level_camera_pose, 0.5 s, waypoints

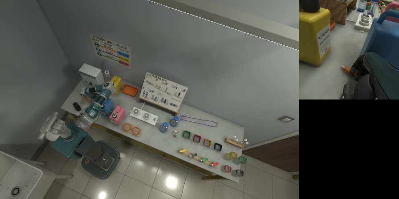R -380 1585 834, 21 90 39, 90 -2 -43, 13, tips 17 27 107, 17 67 107, 6 44 74, -10 40 66, -22 39 60. Base. Camera 1631, 8 88 46, 100 -9 0
R405896458521590539590498457013t500500500i500500500m500500500r500500500l500500500 B500500500

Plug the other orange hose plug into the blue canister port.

R406900458526588539588495453013
